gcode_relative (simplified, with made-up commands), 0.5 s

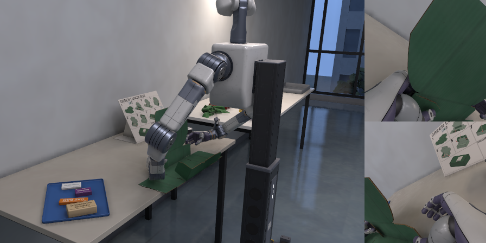R 392 -249 846, -4 96 -27, 100 6 7, 47, tips 15 16 125, 21 78 126, 4 78 125, -13 79 122, -27 80 109. L 398 61 834, -2 -98 -20, -100 2 -1, 5, tips 16 -26 123, 21 -46 124, 3 -45 125, -12 -44 120, -28 -89 109. Base. Camera -541 1512 1509, 48 -84 -26, -86 -50 3

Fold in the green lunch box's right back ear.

T1 G91 G1 X44.9 Y47.2 Z-9.4 A2.4 B2.9 C-3.0 S47.3
T2 G91 G1 X0.0 Y0.0 Z0.0 A0.0 B0.0 C0.0 S0.0
